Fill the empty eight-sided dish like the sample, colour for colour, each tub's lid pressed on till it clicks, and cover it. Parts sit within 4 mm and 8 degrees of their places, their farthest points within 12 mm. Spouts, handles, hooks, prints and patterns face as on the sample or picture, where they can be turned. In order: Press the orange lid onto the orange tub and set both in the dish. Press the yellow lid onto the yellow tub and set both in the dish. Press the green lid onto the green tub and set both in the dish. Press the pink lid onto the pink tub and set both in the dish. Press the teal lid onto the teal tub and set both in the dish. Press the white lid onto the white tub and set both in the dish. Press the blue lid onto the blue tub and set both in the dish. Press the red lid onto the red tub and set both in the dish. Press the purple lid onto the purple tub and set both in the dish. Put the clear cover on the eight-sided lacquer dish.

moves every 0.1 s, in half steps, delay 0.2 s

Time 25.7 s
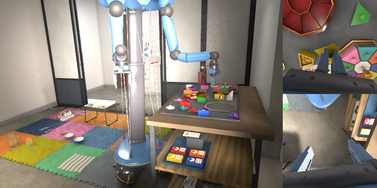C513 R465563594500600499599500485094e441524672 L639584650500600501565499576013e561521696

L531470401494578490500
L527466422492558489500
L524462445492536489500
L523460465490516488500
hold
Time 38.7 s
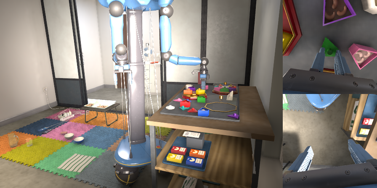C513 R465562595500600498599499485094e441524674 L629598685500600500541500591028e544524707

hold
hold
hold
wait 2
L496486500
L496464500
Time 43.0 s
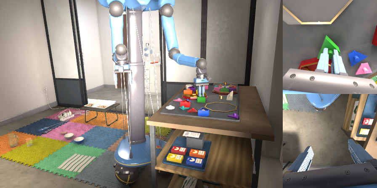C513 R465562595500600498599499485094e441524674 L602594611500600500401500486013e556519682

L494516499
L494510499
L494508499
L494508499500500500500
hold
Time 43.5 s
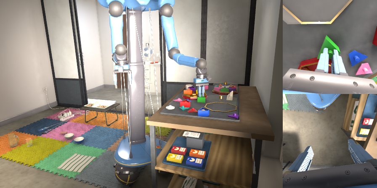C513 R465562595501600498599499485094e441524674 L602594611500600500401500486013e556519682

hold
L496490500
L496470500
L495444502
L492432507500506500500
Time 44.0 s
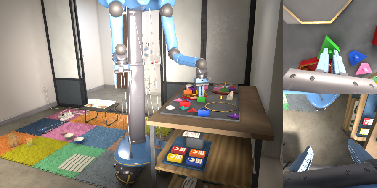C513 R465562595500600498599499485094e441524674 L602593611500600500401500485013e556519682

L491440513500522500500
L492460520501540498500
L490482528501562498500
L488496537502582501500
L486502545502590501500
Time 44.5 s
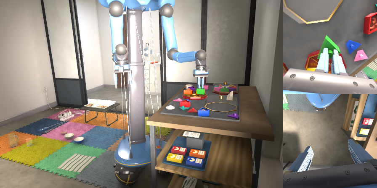C513 R465562595500600498599499485094e441524674 L602578614500600499400500502013e554521686

L486502549501592498500
L484502548501592498500
L484502544500594500500
L486502536500590500500
L489504526503582499500
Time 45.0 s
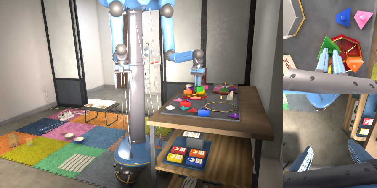C513 R465562595500600498599499485094e441524674 L600578626500600500434501575013e549523696

L492504516503562499500
L493502510500540500500
L493502505500518500500
L495502502
hold
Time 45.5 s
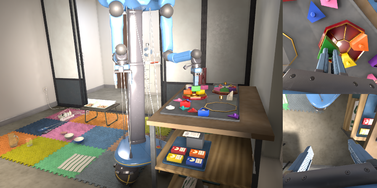C513 R465562595500600498599499485094e441524674 L598578632500600500490500600013e546524702

hold
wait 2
L492500498
hold
L492502498
hold
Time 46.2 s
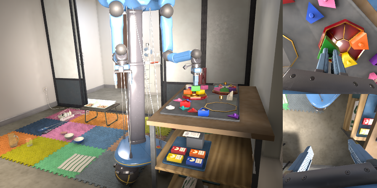C513 R465562595500600498599499485094e441524674 L598578633500600500495500600013e546524702

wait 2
L494520499
L493538501
L493546501
L494546499
L494540499
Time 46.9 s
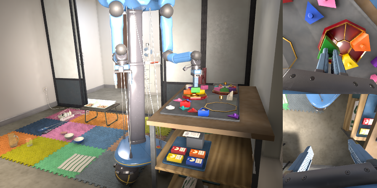C513 R465562595500600498599499485094e441524674 L598582633500600500495500600013e546524702

L494532499
L494522499
L494516499501500498515
L494510499
hold
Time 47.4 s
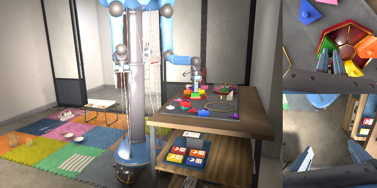C513 R465562595500600498599499485094e441524674 L598591633500600500495500600013e546524702

hold
hold
hold
L496502500
hold
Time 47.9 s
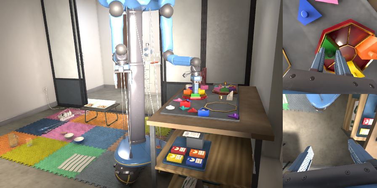C513 R465562595500600498599499485094e441524674 L598592633500600500495500600028e546524701

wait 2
L492488498
L489474499
L478474495
L461484489
L439494479
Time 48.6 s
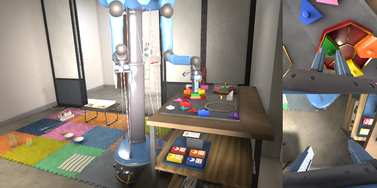C513 R465562595500600498599499485094e441524674 L597589632500600500495500600028e546524702

L422502473
L410508469500502500500
L406512469
L411512472
L423510474
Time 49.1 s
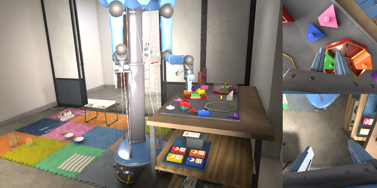C513 R465562595500600498599499485094e441524674 L581588627501600500495500600028e544524703

L445508480
L465506489
L482502495
hold
L494502499
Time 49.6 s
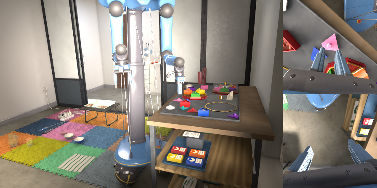C513 R465562595500600498599499485094e441524674 L565590622501600500495500600028e543524702

hold
L494504499
L495524502
L495544502
L494550499
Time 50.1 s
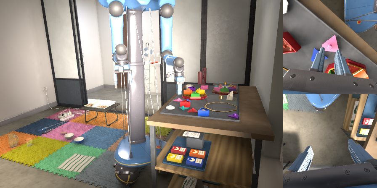C513 R465562595500600498599499485094e441524674 L564590621500600500495500600028e543524701

L494546499500500500472
L496532500
L496516500
L494506499
hold
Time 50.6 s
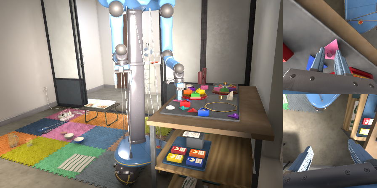C513 R465562595500600498599499485094e441524674 L564601621500600500495500600028e544524700

hold
hold
L496502500
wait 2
L496484500
L496466500
L497446501
L500436504500502500500
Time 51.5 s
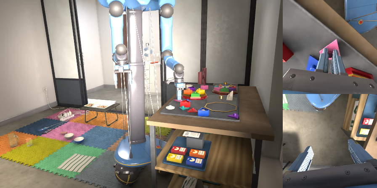C513 R465562595500600498599499485094e441524674 L564600621500600500495500600013e544524700

L514442516502506501500
L533458528503510499500
L554478544501516498500
L567496557501524498500
L572502564500530500500
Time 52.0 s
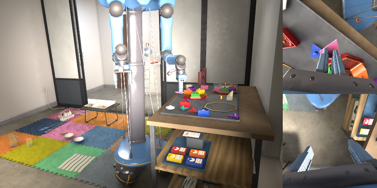C513 R465562595500600498599499485094e441524674 L568586624500600500499500600013e543524704

L572502566501534498500
L571502568501540498500
L571504573501544498500
L571504577501546498500
L568504578502546496500
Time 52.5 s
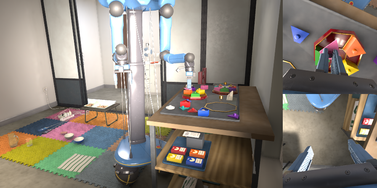C513 R465562595500600498599499485094e441524674 L590584642499600499529501596013e540524712

L565502579502546496500
L563502582501546498500
L560504585501544498500
L558504584501544498500
L556504588501544498500
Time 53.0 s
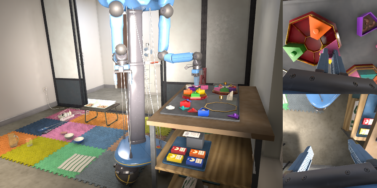C513 R465562595500600498599499485094e441524674 L609584663499600499566501575013e536524712

L554504591501544498500
L553504593502540496500
L549504593504536497500
L543504587503528499500
L536502575501522498500
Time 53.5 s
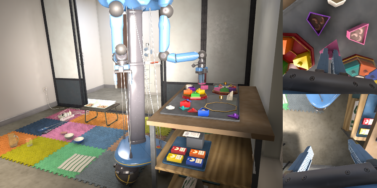C513 R465562595500600498599499485094e441524674 L625584687500600499590501543013e539524709

L523502555501516498500
L513502536501510498500
L504502518
L499502506500500500500
hold
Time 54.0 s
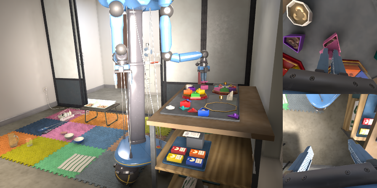C513 R465562595500600498599499485094e441524674 L634584704500600500597500525013e545524708

hold
hold
hold
L498504504
hold
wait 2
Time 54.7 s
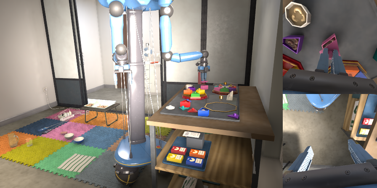C513 R465562595500600498599499485094e441524674 L635585704500600500597500525013e545524708

L495522502
L495538502
L495540502
L496534503
L496526503
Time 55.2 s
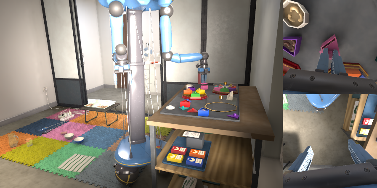C513 R465562595500600498599499485094e441524674 L635589704500600500597500525013e546524708

L496518503
L495512502
hold
hold
hold
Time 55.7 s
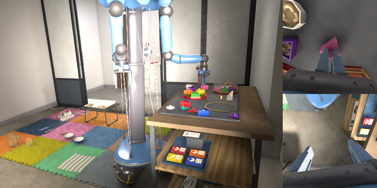C513 R465562595501600498599499485094e441524674 L635594704500600500597500525013e546524708

L496516503
L496524503
L496524503
hold
L497514501
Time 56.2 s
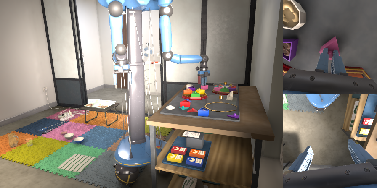C513 R465562595501600498599499485094e441524674 L635594704500600500597500525014e547524708

L497508501
hold
L504508502
hold
hold
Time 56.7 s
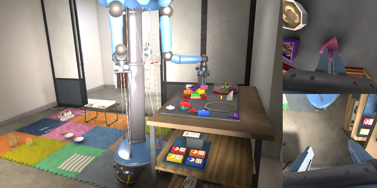C513 R465562595501600498599499485094e441524674 L634594704499600500597501525013e546524708

L504486502
L504464502
L508434497500498496500
L494424490501490498500
L479440476500468500500
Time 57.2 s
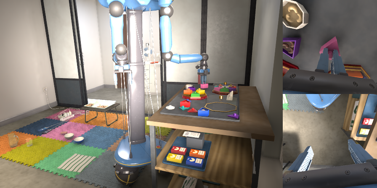C513 R465562595500600498599499485094e441524674 L634589704500600500597500525013e545524708

L472468458500446500500
L463490440500426500500
L455502430497410501500
L453506426498406499500
L451506425500408500500
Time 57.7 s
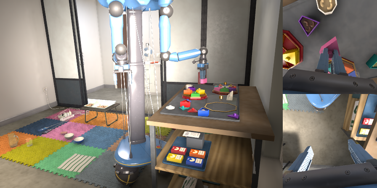C513 R465562595500600498599499485094e441524674 L628577693500600501575499566013e541524708

L448504426498408499500
L446504427497408501500
L446504427497410501500
L443506428500410500500
L443506428500408500500
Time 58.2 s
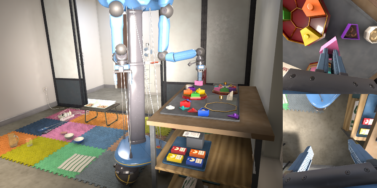C513 R465562595500600498599499485094e441524674 L616577673500600500498500600013e536524711

L441504427497408501500
L438504428497408501500
L437504429500408500500
L437504431500408500500
L439504435498406499500
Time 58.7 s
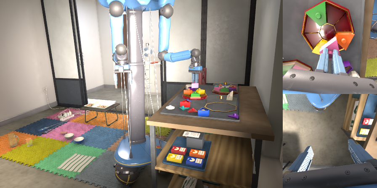C513 R465562595500600498599499485094e441524674 L602578654500600500422500563013e537524713

L443504441497406501500
L456502455499426502500
L472502472500450500500
L482504486500474500500
hold
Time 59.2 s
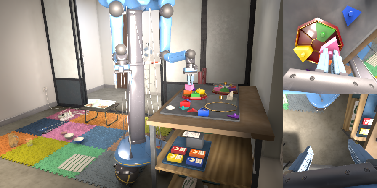C513 R465562595500600498599499485094e441524674 L589578640500600500400500491013e540524711

L494502499500498500500
hold
hold
L492518498
L492536498
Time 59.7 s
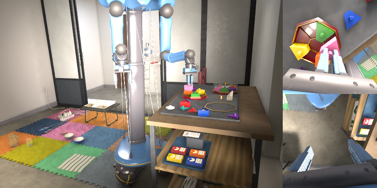C513 R465562595500600498599499485094e441524674 L588578639500600500401500483013e541524710

L492546498
L495548497
L494540499
L494532499
L494524499
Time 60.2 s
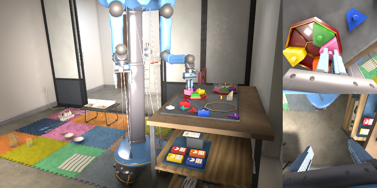C513 R465562595500600498599499485094e441524674 L588588639500600500401500483013e541524710

L494516499500500500515
L494510499
hold
hold
hold
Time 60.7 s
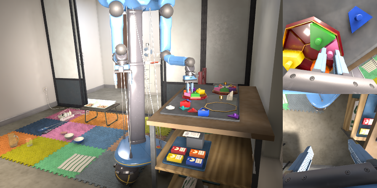C513 R465562595500600498599499485094e441524674 L588593638500600500401500483028e541524710

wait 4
L490502497
hold
hold
hold
L494486499
L491466495
